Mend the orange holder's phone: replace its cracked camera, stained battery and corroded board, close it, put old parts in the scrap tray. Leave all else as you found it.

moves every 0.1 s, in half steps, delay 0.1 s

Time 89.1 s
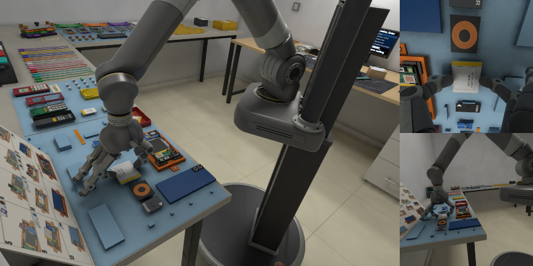C534 R457629382500600500422500437052t500461662i530623658m500537664r470621660e515491423

R500498500i500495504r500498502
R500494500i500497503
R500488500i500497503r500498501
R500480500t500503499i500495504m500495498r500498501
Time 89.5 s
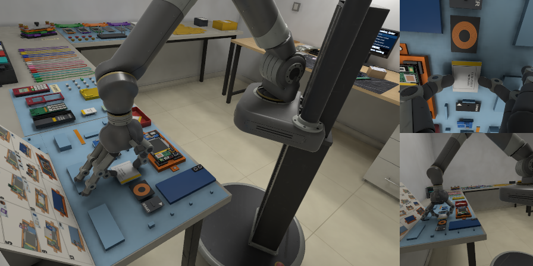C534 R457627382500600500422500437049t500462662i530619662m500535664r470618663e515490424

R500472502i500493505m500494498r500498501
R500476502t500504498i500492506m500493497r500501500
R500488500t500505498i500492505r500502499
Rt500506498i500492505m500492497r500501499
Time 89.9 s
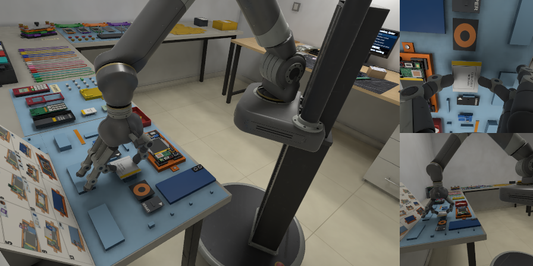C534 R457623382500600500422500437050t500462662i530610668m500535664r470614666e517488425

Rt500507497i500493504m500491496r500498501
Ri500493504m500490496r500496503
R503492505t500508497i500494504m500489496r500494504
R507480511i500494503m500488496r500494504
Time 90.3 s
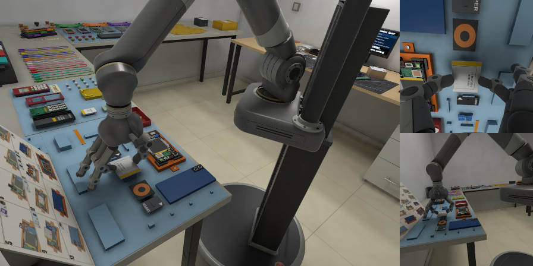C534 R457623382500600500422500437050t500462662i530602673m500535663r470610669e518488425

R518474533i500494503r500497502
R534480561500500502500r500497502
R543488581
R547494585500502502500
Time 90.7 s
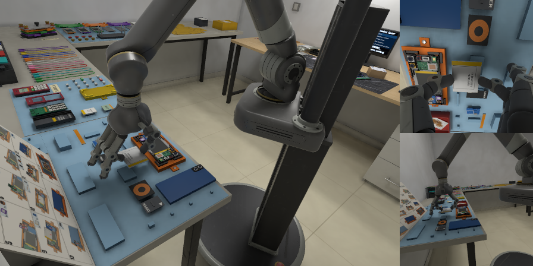C534 R464618394499600500422499437050t500462662i530596676m500535663r470606672e525481432

R547500585502502502500
R545504583502502502500
R537510568
R524518546
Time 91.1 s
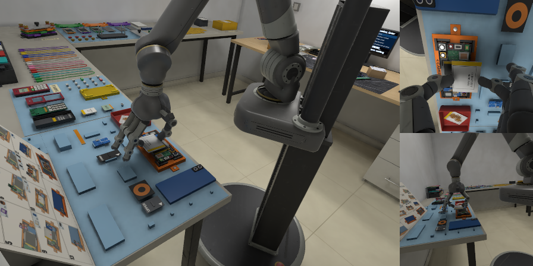C534 R474619411496600500421497439050t500462662i530596676m500535663r470605672e533475439

R511522524502500500500
R505520509i500498501
R502512502
R500504500
